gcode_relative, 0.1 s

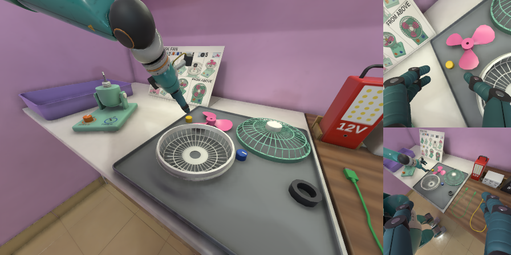R 307 -188 426, 39 63 -67, 79 -60 -11, 126, tips 0 -75 146, 12 74 147, -12 74 147. L 430 382 106, 58 20 -79, -23 -89 -40, 64, tips 0 41 145, 12 -40 146, -12 -40 147. Base. Head 46 32. Camera 170 64 259, 59 61 -53, 72 -70 0

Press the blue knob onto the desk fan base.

T2 G91 G1 X5.1 Y-24.8 Z-2.6 A-0.7 B3.5 C-3.4 S64.5
